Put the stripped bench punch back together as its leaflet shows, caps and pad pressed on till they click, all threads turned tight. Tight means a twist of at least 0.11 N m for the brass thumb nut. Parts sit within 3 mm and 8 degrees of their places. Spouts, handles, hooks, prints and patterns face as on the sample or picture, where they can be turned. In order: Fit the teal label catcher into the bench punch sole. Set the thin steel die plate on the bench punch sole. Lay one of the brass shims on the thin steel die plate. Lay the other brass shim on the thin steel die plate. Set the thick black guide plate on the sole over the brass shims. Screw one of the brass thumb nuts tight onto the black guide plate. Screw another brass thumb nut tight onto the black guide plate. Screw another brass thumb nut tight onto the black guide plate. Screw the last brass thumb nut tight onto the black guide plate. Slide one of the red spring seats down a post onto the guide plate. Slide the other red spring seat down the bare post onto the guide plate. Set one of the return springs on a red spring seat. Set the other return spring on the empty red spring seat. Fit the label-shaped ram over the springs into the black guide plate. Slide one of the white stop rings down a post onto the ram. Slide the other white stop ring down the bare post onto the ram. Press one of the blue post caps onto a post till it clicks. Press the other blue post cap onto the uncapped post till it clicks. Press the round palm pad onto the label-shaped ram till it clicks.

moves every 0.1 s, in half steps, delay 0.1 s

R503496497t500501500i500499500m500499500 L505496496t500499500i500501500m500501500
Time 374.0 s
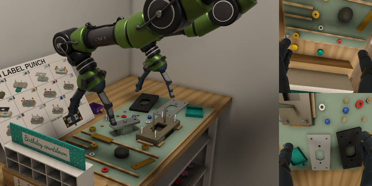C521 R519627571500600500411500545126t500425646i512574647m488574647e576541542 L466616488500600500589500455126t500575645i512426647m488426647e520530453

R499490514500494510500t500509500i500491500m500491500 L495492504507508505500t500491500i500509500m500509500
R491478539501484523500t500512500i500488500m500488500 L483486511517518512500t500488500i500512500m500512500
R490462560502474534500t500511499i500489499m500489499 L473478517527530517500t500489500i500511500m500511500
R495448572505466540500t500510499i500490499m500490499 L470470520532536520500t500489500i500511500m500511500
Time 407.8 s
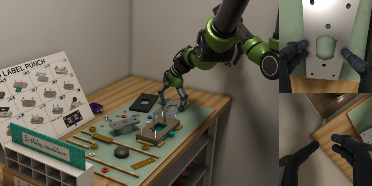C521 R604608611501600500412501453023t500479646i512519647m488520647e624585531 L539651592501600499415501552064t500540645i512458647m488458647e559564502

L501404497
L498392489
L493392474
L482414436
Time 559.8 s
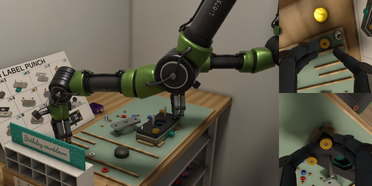C521 R539640548500600500516500401031t500475645i512523646m488524646e627575537 L438644497500600500445500584027t500523645i512479646m488478647e527567455

R491460550i500496500 L499534498
R482466586t500504500i500496500m500496500 L500532500
R476472611t500504500i500496500m500496500 L500524500t500496500i500504500m500505500
R473478629 Lt500495500
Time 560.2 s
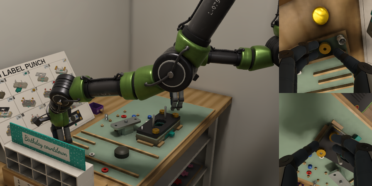C521 R537634555500600499516500401023t500479645i512519646m488520646e626575537 L438650497500600500445500583027t500523645i512479646m488478647e525566455

R472480634m500499500 Lt500495500i500505500m500506500
R472480634m500499500 Lt500495500i500504500m500506500
R472480632t500503499i500497499m500498499 Lt500500501i500505500m500503500
R476482618t500501500i500500501m500499500 Lt500498499i500501500m500503499
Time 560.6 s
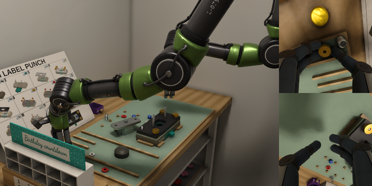C521 R532631577500600499516499401017t500482645i512516646m488517646e618575537 L437652497500600500445500583018t500519646i512483647m488483647e524566456

R480486599t500503499i500497499m500498499 L503500501t500492497i500504498m500506497
R487500564t500507498i500494498m500495499 Lt500487495i500507497m500510496
R494514532t500499501i500501500m500500501 Lt500487494i500509496m500510496
R501516509 Lt500487495i500509497m500511496
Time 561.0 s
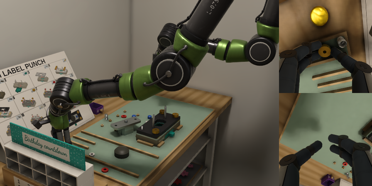C521 R528628595500600499516499401010t500486644i512513645m488515645e609575542 L437652497500600500445500583016t500517645i512484646m488484647e525566456

Lt500488496
Lt500489496
hold
hold
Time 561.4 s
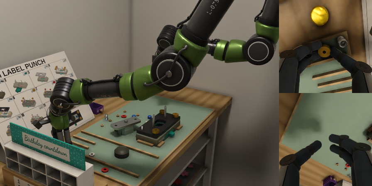C521 R527631596500600500516500401015t500483645i512515646m488515646e609575542 L438652497500600500445500583015t500517645i512485646m488484647e525566456

hold
hold
L499498498
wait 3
L507486500
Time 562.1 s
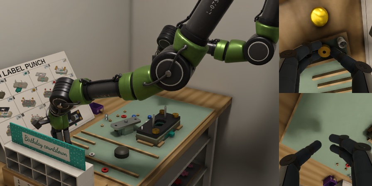C521 R527631596500600500516500401015t500483645i512515646m488516646e609575542 L437652497500600500445500583015t500517645i512485646m488484647e524566456

L514474503
L538466512500502500500
L563466523500504500500
L594466534500506500500
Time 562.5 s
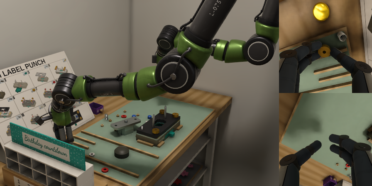C521 R527631596500600500516500401015t500483645i512515646m488516646e609575542 L440648498500600500445500584015t500517645i512485646m488484647e528567455

L612462542500508500500
L624458546502510499500
L628456549502510499500
L628458549500510500500
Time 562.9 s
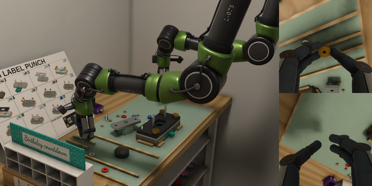C521 R528631596500600500516500401015t500483645i512515646m488516646e609575542 L459642505499600500449499586015t500517645i512485646m488484647e543573452

L628458549500510500500
L628458549499508498500
L630458548501508497500
L627458547502508499500
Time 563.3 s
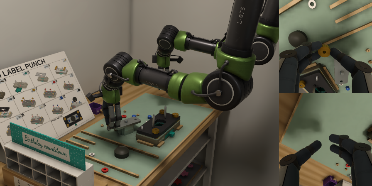C521 R527631597500600500516500401015t500483645i512515646m488516646e609574542 L481635514499600500454500589015t500517645i512485646m488484647e557575447

L620460544502510499500
L606466539
L585474532501506497500
L555494521
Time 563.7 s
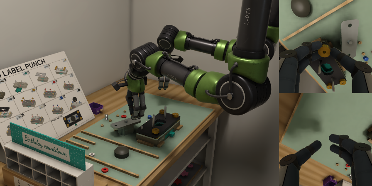C521 R528631597500600500516500401015t500483645i512515646m488516646e609574542 L500628521499600500458499591015t500517645i512485646m488484647e565575441

L528510511
L511516503500502500500
hold
hold
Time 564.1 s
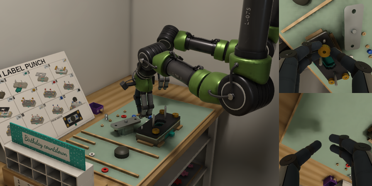C521 R527631597500600500516500401015t500483645i512515646m488516646e609574542 L505629523500600500460500591015t500517645i512485646m488484647e566575439

hold
hold
L501510497499500498500
L501524497498500497500
L501538497
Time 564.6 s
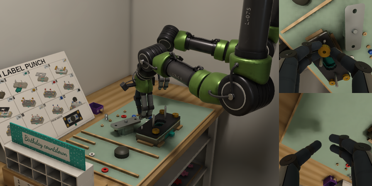C521 R528631597500600500516500401015t500483645i512515646m488516646e609574542 L505631523500600500460500592015t500517645i512485646m488484647e566575439

L502542499
L502538499
L502530499
L502522499
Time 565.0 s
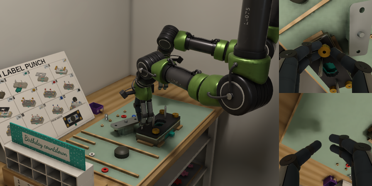C521 R527631597500600500516500401015t500483645i512515646m488516646e609574542 L505638523501600499460501592015t500517645i512485646m488484647e565575440

L502518499500504500500
L502512499501522502500t500490497
L502506499500546500500t500491497i500508497m500510496
L504502500500570500500m500510497
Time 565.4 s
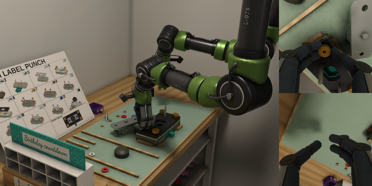C521 R527631597500600500516500401015t500483645i512515646m488516646e609574542 L505641523501600499466501594015t500517645i512485646m488484646e565575440

L504500500500584500500i500507498m500509497
L504500500500584500500t500491497
L503500501502576499500m500508497
L502500499502550499500
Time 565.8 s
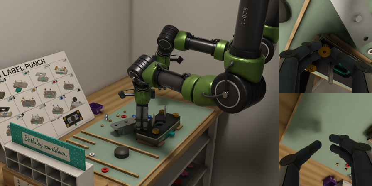C521 R527631597500600500516500401015t500483645i512515646m488516646e609574542 L506641523500600498512502599015t500517645i512484646m488485646e563575443

L502500499502526499500t500492497
hold
Li500507498
hold
